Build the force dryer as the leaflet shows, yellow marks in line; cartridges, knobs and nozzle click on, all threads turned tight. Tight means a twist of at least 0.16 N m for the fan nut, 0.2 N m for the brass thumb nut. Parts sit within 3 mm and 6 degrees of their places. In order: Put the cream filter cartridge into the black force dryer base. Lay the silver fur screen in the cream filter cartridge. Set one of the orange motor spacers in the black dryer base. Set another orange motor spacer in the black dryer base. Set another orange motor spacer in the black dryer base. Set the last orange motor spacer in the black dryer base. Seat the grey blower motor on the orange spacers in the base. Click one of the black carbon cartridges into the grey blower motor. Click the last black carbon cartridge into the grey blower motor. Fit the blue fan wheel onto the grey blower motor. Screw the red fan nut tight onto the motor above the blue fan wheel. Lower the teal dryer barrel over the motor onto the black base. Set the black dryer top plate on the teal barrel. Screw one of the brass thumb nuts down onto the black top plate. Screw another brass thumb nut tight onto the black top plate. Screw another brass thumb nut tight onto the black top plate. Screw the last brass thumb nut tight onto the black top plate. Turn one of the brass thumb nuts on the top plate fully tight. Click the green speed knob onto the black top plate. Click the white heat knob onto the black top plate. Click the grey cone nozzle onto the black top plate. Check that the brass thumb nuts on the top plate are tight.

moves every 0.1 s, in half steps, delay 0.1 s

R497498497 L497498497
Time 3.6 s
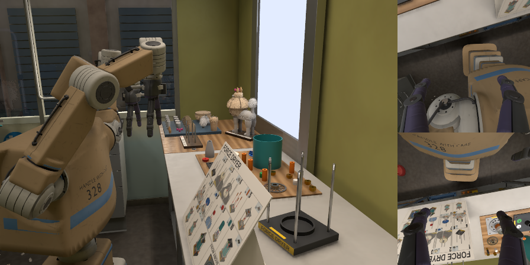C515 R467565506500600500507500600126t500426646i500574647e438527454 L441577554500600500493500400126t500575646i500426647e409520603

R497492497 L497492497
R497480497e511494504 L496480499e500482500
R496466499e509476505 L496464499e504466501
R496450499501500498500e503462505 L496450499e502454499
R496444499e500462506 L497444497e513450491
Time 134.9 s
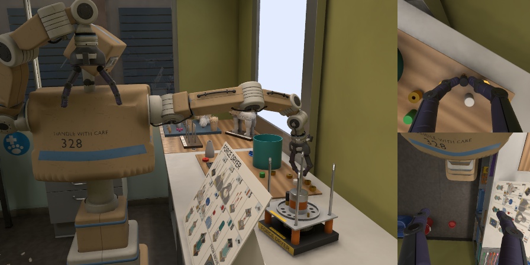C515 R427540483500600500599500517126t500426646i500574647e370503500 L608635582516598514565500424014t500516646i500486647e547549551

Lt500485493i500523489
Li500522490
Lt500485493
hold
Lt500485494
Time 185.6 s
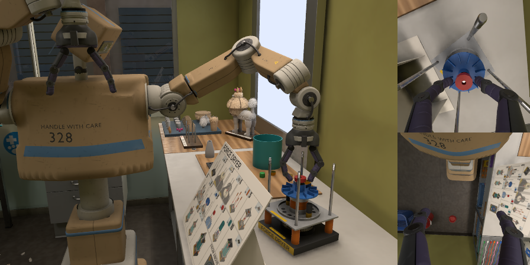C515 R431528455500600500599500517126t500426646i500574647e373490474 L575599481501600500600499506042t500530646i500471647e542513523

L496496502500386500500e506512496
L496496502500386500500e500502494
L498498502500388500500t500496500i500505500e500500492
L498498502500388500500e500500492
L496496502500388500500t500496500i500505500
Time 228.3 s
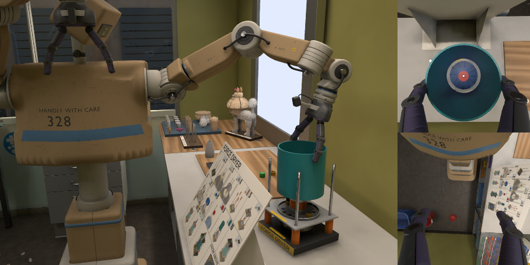C515 R431516455500600500599500517126t500426646i500574647e373478475 L576578481466594495482499598126t500574645i500427646e539500510

L487494532500506500500
L478494563498510500500
L468492589498514500500
L465494603502516502500t500478505i500546507
L461494615506516502500t500482503
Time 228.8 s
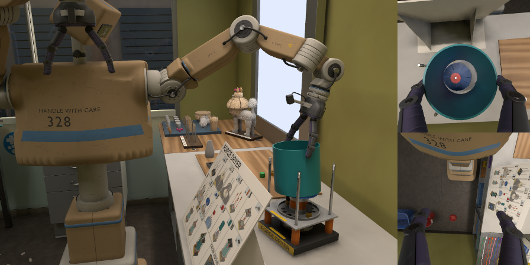C515 R431516455500600500599500517126t500426646i500574647e373478475 L572577492467594494490502599126t500565648i500421643e537493522

L461502619506516504500t500484502i500547508
L463508619506516504500i500543505
L465508615508518502500t500497500i500535503
L471508595508514500500t500506500i500523503
L484506554t500512499i500512503
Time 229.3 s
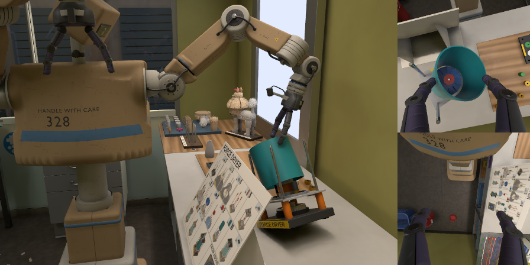C515 R431516456500600500599500517126t500426646i500574647e374478475 L563576520465594499505503600087t500546651i500442649e531486537

L495502520t500516498i500498501
Lt500514497i500493499
hold
Lt500505499
hold
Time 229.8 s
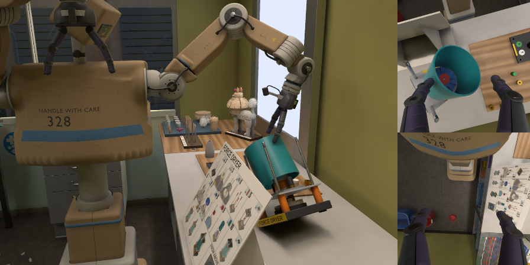C515 R431516455500600500599500517126t500426646i500574647e373478475 L563577524465594500506502600118t500565648i500430647e531486537

L496496502500500500500t500501500
L496496502
hold
Li500513504
hold
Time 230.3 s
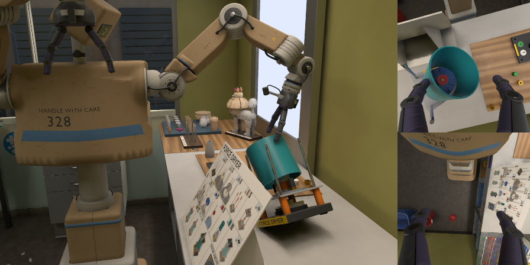C515 R431516455500600500599500517126t500426646i500574647e373478475 L563577523465594499505503600123t500566648i500426645e531486537

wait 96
L496500502502500500500t500501500i500512504
L496500500500498500500t500506498i500505502
L496502496500496500500t500512495i500497499
L496502494500496498500t500514494i500494498
L498502490498496498500i500499499
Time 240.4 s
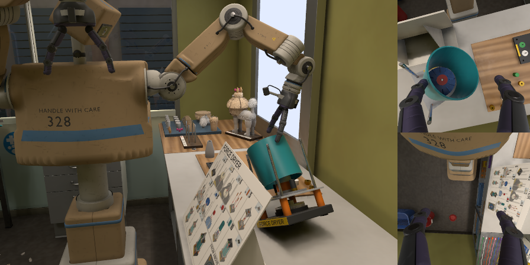C515 R431516455500600500599500517126t500426646i500574647e373478475 L564577522465594497502504600126t500574645i500416641e531486539

L498504488498494500500i500507504
L498506486498492500500t500502499i500516509
L497506482498492498500i500522513
L499506480498492498500i500525514
L499506478498492498500i500528514
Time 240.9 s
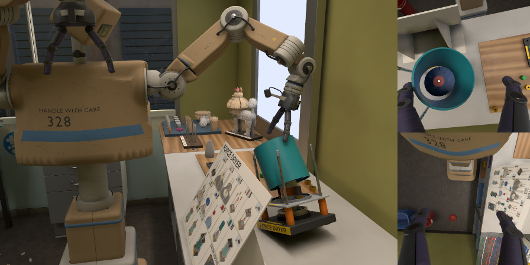C515 R431516455500600500599500517126t500426646i500574647e373478475 L565578517467594490494508599126t500582642i500404634e532488542

L499508474498492498500i500530514
L501508474496490498500i500530513
L501508474496488498500i500528512
L501510474496488498500i500527510
L501510474496488498500
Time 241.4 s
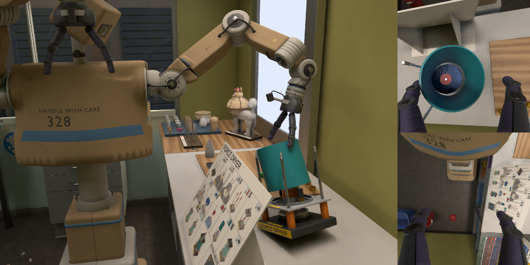C515 R431516455500600500599500517126t500426646i500574647e373478475 L566580508470594483485513598126t500582642i500416641e534492544

L501512474496488498500i500526509
L501514476496488498500
L499514476498488498500
L499514480498490498500i500526509
L499516480498490500500
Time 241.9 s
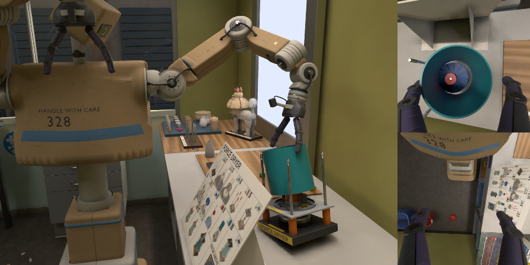C515 R431516455500600500599500517126t500426646i500574647e373478475 L568582499474593476475518595126t500582642i500418641e537496547

L497516482498490500500
L496516484498490500500
L496514490498492500500
L496514492500494500500
L494514496500494500500i500526510
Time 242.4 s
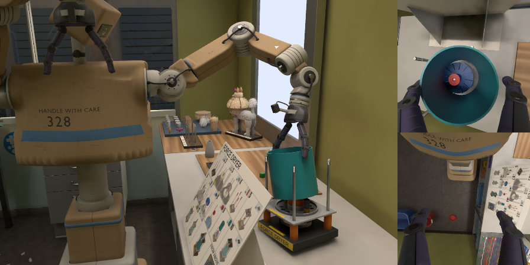C515 R431516455500600500599500517126t500426646i500574647e373478475 L570585493477592470468522592126t500582642i500418641e539500548

L494512498502494500500
L492510504
hold
hold
Li500529511
Lt500495503i500516507
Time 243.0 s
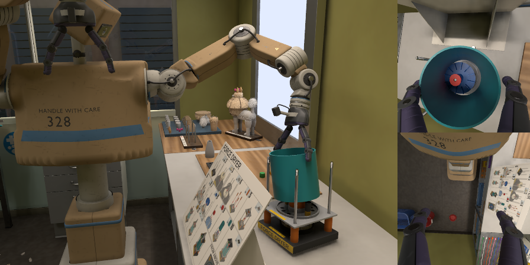C515 R431516455500600500599500517126t500426646i500574647e373478475 L570586491479592468465523591126t500582642i500416641e540501548

Li500506503
Li500504502
Lt500497501i500505502
Lt500498501i500507504
L494500508500500500500i500496497
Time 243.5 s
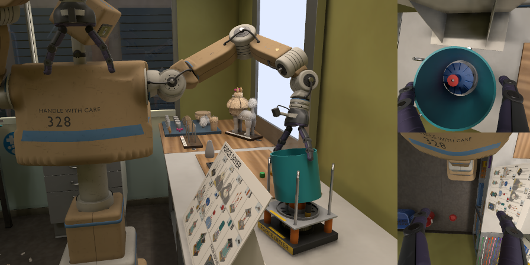C515 R431516455500600500599500517126t500426646i500574647e373478475 L570587491478593470466522591126t500576645i500406635e540501548

hold
hold
hold
Lt500502499i500502502
Lt500494501i500512507
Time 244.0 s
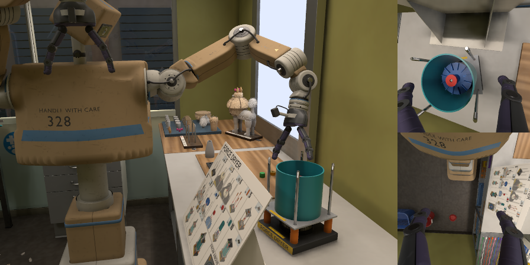C515 R431516456500600500599500517126t500426646i500574647e373478475 L569588492478593469465522591126t500576645i500403632e540502548

L496496502t500499500i500504502
Lt500501500i500502500
Lt500505499i500505504
Lt500502499
Lt500499500
